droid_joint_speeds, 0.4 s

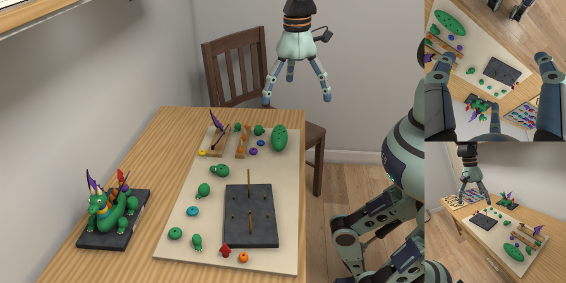R joints -5 -3 122 -1 53 -85, 344 31 310, 0 0 -100, 0 100 0, 142, tips 0 -82 147, 71 41 147, -71 41 147. Torso joints 281. Base. Camera 466 828 684, 9 -84 -54, -99 -6 -8

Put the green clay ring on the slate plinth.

[-0.02, -0.02, 0.01, -0.01, 0.00, 0.03, 0.00, 0.000, 0.000, 0.000, 0.000, 0.000, 0.000, 0.000, 0.000, 0.000, 0.000, 0.187, -0.125, -0.300]
